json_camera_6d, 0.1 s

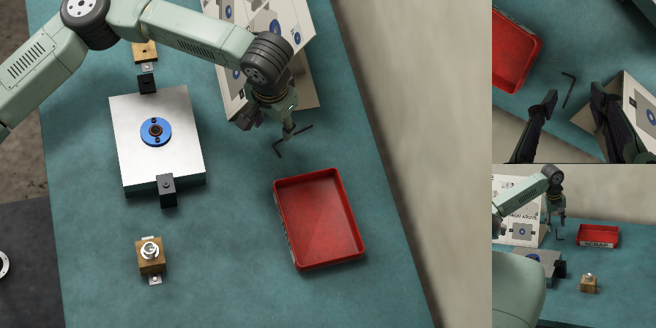R 55 -76 1553, 8 38 92, -76 -58 31, 51. Base. Camera 1443, 4 -44 -90
{"arm": {"position": [0.055, -0.076, 1.553], "rotation": [-0.648, 0.723, -0.239, -0.757, -0.577, 0.308], "gripper": 0.051}, "base": [0.000, 0.000, 0.000]}

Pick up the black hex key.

{"arm": {"position": [0.081, -0.080, 1.570], "rotation": [-0.815, 0.531, -0.234, -0.580, -0.761, 0.292], "gripper": 0.046}, "base": [0.000, 0.000, 0.000]}
